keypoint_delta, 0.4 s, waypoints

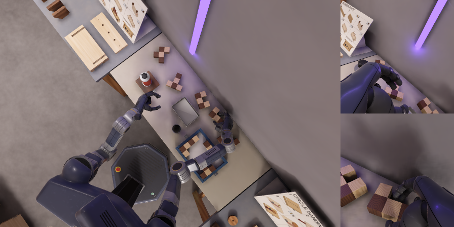R 301 1428 102, -40 86 31, 66 3 75, 46, tips 15 16 125, 24 77 125, 6 78 125, -10 40 66, -22 39 60. L -65 1196 174, 82 57 8, 10 0 -100, 39, tips 15 -20 124, 24 -74 126, 6 -73 125, -10 -40 66, -21 -39 59. Base. Camera 1457, 0 100 9, 100 0 0

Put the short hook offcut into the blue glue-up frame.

R500500500509500511490499489t500509500i500493500m500493500r500500500l501500500 L500500500500500496500500505t500500500i500500500m500501500r500500500l500500499 B500500500
